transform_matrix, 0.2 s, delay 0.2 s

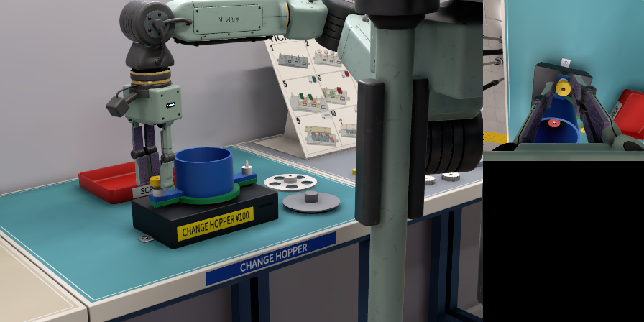R 525 323 107, 0 0 -100, 88 48 0, 32. Base. Camera -683 594 479, 91 -31 -28, -34 -94 -3
matrix: -0.477 0.879 0.004 0.525 0.879 0.477 0.000 0.323 -0.002 0.004 -1.000 0.107; gripper: 0.032
base: 0.000 0.000 0.000

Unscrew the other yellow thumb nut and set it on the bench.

matrix: 0.457 0.889 0.003 0.525 0.889 -0.457 -0.002 0.323 0.000 0.004 -1.000 0.107
